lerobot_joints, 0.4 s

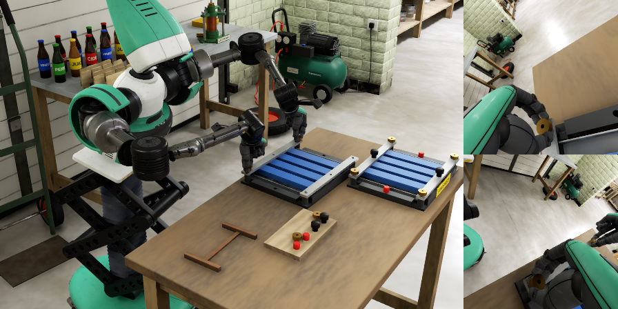R joints 105 31 -89 100 118 -65 -49, 439 40 60, -1 1 -100, -38 93 1, 16, tips 15 31 124, 24 61 125, 5 62 125, -9 40 61, -21 40 55. L joints 126 55 -114 109 77 -110 141, 502 316 60, -1 0 -100, 4 -100 0, 16, tips 17 -32 124, 23 -63 124, 7 -64 125, -10 -40 60, -21 -39 54. Torso joints 146. Base. Camera 1132 -1456 940, -40 80 -45, 90 44 0
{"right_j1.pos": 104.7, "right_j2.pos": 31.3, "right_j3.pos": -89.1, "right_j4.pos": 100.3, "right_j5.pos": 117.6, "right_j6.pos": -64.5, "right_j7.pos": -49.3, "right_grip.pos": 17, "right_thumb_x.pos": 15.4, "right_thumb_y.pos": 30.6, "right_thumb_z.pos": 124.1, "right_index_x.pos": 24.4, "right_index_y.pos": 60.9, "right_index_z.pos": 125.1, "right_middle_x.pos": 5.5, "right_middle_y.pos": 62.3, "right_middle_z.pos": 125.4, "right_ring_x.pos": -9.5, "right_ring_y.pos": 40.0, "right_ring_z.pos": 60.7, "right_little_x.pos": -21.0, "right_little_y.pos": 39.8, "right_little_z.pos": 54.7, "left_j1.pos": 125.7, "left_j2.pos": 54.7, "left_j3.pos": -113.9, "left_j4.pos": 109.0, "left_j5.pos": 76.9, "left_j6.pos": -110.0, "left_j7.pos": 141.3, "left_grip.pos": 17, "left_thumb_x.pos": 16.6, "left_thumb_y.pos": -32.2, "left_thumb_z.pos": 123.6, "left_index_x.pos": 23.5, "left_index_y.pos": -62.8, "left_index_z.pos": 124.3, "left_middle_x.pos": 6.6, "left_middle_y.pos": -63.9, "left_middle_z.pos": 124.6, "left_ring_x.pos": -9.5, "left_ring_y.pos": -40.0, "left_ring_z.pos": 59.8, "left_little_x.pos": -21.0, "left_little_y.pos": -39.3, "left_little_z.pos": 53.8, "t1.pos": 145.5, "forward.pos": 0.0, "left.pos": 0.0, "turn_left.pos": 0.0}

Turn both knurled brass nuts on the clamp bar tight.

{"right_j1.pos": 116.1, "right_j2.pos": 37.5, "right_j3.pos": -100.9, "right_j4.pos": 115.4, "right_j5.pos": 96.8, "right_j6.pos": -45.6, "right_j7.pos": -0.9, "right_grip.pos": 1, "right_thumb_x.pos": 18.1, "right_thumb_y.pos": 62.2, "right_thumb_z.pos": 110.6, "right_index_x.pos": 21.3, "right_index_y.pos": 46.1, "right_index_z.pos": 120.0, "right_middle_x.pos": 5.6, "right_middle_y.pos": 45.4, "right_middle_z.pos": 117.4, "right_ring_x.pos": -9.5, "right_ring_y.pos": 40.5, "right_ring_z.pos": 58.0, "right_little_x.pos": -21.1, "right_little_y.pos": 40.8, "right_little_z.pos": 52.1, "left_j1.pos": 130.0, "left_j2.pos": 65.4, "left_j3.pos": -116.9, "left_j4.pos": 121.5, "left_j5.pos": 63.4, "left_j6.pos": -97.4, "left_j7.pos": 114.6, "left_grip.pos": 1, "left_thumb_x.pos": 18.4, "left_thumb_y.pos": -60.8, "left_thumb_z.pos": 111.5, "left_index_x.pos": 21.4, "left_index_y.pos": -49.5, "left_index_z.pos": 119.4, "left_middle_x.pos": 5.7, "left_middle_y.pos": -48.5, "left_middle_z.pos": 117.8, "left_ring_x.pos": -9.5, "left_ring_y.pos": -41.0, "left_ring_z.pos": 57.2, "left_little_x.pos": -21.1, "left_little_y.pos": -40.7, "left_little_z.pos": 51.8, "t1.pos": 144.6, "forward.pos": -0.1, "left.pos": 0.1, "turn_left.pos": 0.0}
